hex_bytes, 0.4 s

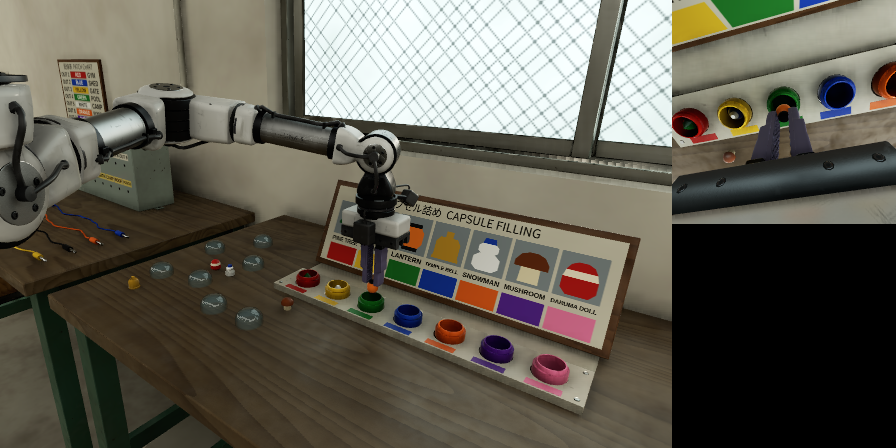R 72 344 706, 1 100 1, 80 0 -60, 13. Base. Camera 416, 1 33 94, 100 -2 0

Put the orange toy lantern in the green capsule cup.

7F17F8920800800800E8B800800800
